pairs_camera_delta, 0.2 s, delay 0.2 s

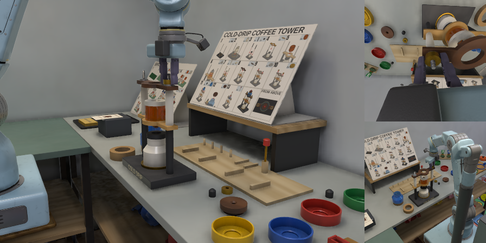R -24 -104 810, 1 98 22, -69 -15 70, 27. Camera 1146, 0 -98 -21

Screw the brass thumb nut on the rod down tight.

position x=-2 y=+5 z=+0 rotation rx=-0.2 ry=+8.7 rz=+2.2 grip=-9
